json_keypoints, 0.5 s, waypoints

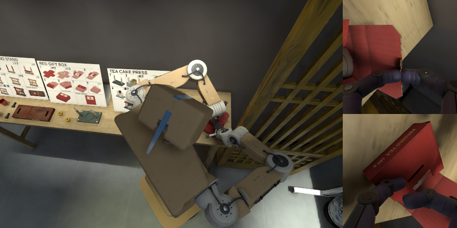R 354 53 45, 22 50 -84, 33 77 55, 0, tips 0 0 146, 0 12 108. L 460 116 88, 60 16 -79, 76 22 62, 0, tips 0 9 129, 0 -5 130. Base. Camera -91 -234 1148, 23 42 -88, 82 -56 -5
{"right": {"points": [327.4, -7.2, 144.8, 350.5, 45.5, 39.1, 357.1, 60.9, 50.1], "thumb": [0.0, 0.5, 145.8], "index": [0.0, 11.6, 108.2]}, "left": {"points": [388.6, 95.9, 182.4, 467.6, 117.7, 94.2, 452.5, 113.4, 81.8], "thumb": [0.0, 9.0, 129.3], "index": [0.0, -4.7, 129.6]}, "base": [0.0, 0.0, 0.000]}

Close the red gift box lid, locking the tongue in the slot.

{"right": {"points": [326.9, -7.9, 141.8, 349.3, 42.9, 34.7, 357.2, 61.3, 47.8], "thumb": [0.0, -9.0, 149.1], "index": [0.0, 12.2, 108.9]}, "left": {"points": [346.3, 88.7, 184.6, 431.9, 108.8, 102.3, 417.5, 105.4, 88.9], "thumb": [0.0, 3.4, 126.2], "index": [0.0, 4.3, 123.6]}, "base": [-0.1, 0.0, 0.000]}
